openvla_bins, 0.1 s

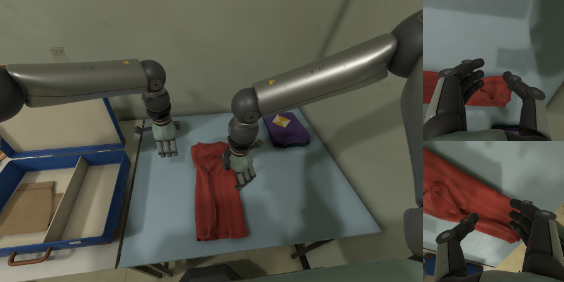R 81 117 634, 1 64 77, 61 61 -51, 56, tips 0 -37 145, 23 37 147, 0 37 147, -23 37 147. L -161 24 696, -1 62 78, -13 -78 62, 34, tips 0 26 145, 23 -25 146, 0 -25 147, -23 -25 147. Base. Head -7 49. Camera 1431, 0 -66 -75

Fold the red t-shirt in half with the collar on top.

130 123 133 128 136 139 101 128 130 128 128 125 128 128 126 128 128 125 128 130 127 131 129 123 123 67 128 128 128 128 128 128 128 128 128 128 129 128 128 128 128 128 128
